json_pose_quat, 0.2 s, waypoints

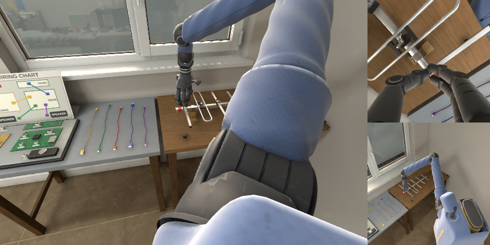R 453 -808 117, 1 -1 -100, 9 100 -1, 0, tips 0 -10 175, 15 6 177, -15 13 177. Base. Head -63 40. Camera 92 -85 652, 35 -68 -65, -89 -45 0
{"arm": {"position": [0.453, -0.808, 0.117], "rotation": [0.003, 0.044, 0.999, -0.003], "gripper": 0.000, "thumb": [0.000, -0.010, 0.175], "index": [0.015, 0.006, 0.177], "middle": [-0.015, 0.013, 0.177]}, "base": [0.000, 0.000, 0.000], "head": [-1.099, 0.694]}

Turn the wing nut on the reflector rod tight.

{"arm": {"rotation": [0.002, 0.131, 0.991, -0.003], "thumb": [0.000, 0.015, 0.161], "index": [0.015, -0.013, 0.167], "middle": [-0.015, -0.006, 0.168]}}
